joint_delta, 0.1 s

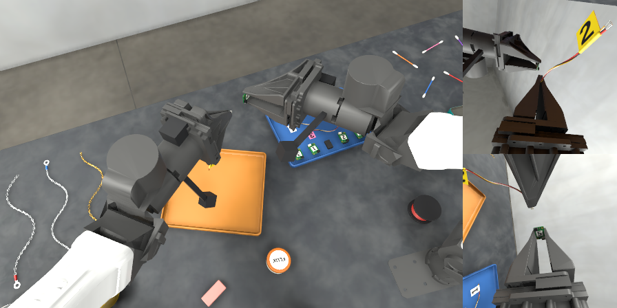R joints 31 -5 143 -38 77 93, 391 -10 193, 71 68 -16, 18 4 98, 17. L joints 35 -20 150 -39 79 10, 360 40 194, 69 -72 -2, 71 68 -18, 2. Camera 68 95 656, 44 -9 -90, -24 -97 -2

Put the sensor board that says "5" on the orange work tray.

R500500500500500500495 L511518493500506500498
